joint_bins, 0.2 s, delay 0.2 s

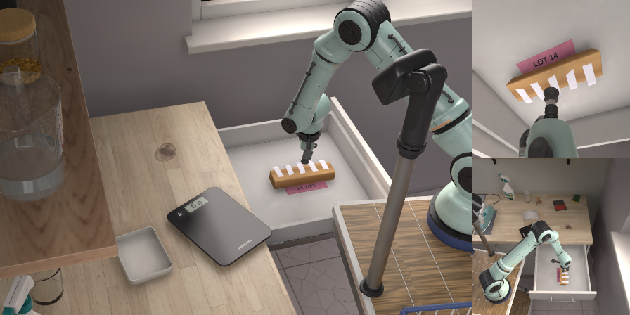R joints -43 53 0 111 1 16 43, 667 227 73, 0 0 -100, 0 100 0, 40. Camera -746 657 1369, 74 -12 -66, -13 -99 4

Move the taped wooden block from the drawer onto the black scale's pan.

128 133 128 125 128 126 128 0
